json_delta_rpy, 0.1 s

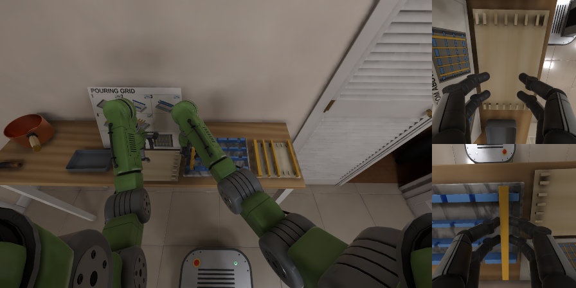R 536 111 73, 1 0 -100, 0 100 0, 7, tips 18 -11 145, 18 13 146, -18 12 146, -18 -11 146. L 523 321 88, 0 0 -100, -100 0 0, 50, tips 19 33 147, 18 -33 147, -18 -33 147, -18 33 147. Base. Camera 108 3 722, 60 1 -80, 1 -100 0

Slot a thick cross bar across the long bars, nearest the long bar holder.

{"right": {"position": {"x": 0.1, "y": -0.6, "z": -4.4}, "rotation": {"roll": 0.1, "pitch": 0.0, "yaw": 0.0}, "grip": 0.00}}
